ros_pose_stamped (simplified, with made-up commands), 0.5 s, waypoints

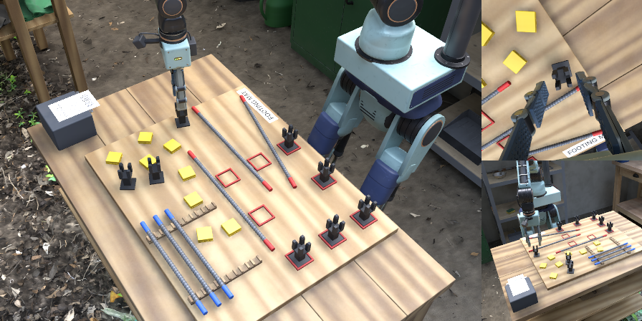R 533 -212 966, 0 0 -100, -35 -94 0, 47. Base. Camera 1027 765 1893, -39 -55 -73, -82 57 0
pose: {position: {x: 0.5327, y: -0.2115, z: 0.9657}, orientation: {x: 0.984, y: -0.176, z: 0.000, w: 0.002}}
gripper: {position: 0.0470}
base: {forward: 0.0000, left: 0.0000, turn_left: 0.000}

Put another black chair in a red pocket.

pose: {position: {x: 0.5328, y: -0.2114, z: 0.9220}, orientation: {x: 0.984, y: -0.176, z: 0.000, w: 0.002}}
